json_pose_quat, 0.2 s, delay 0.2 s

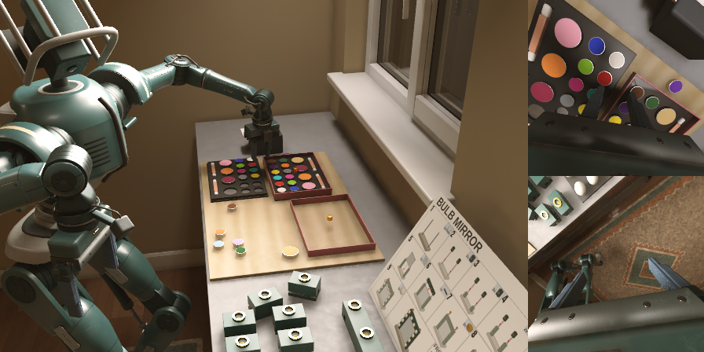R 321 -451 319, 0 0 -100, 0 -100 0, 110. L 364 549 68, -9 9 -99, 76 66 -1, 42. Base. Camera 754 -1053 878, -20 86 -48, 98 21 -3
{"right": {"position": [0.321, -0.451, 0.319], "rotation": [0.000, -1.000, 0.000, 0.000], "gripper": 0.110}, "left": {"position": [0.364, 0.549, 0.068], "rotation": [0.061, -0.414, -0.908, -0.021], "gripper": 0.042}, "base": [0.000, 0.000, 0.000]}

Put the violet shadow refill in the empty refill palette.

{"left": {"position": [0.418, 0.626, 0.068], "rotation": [0.091, -0.528, -0.843, -0.053]}}
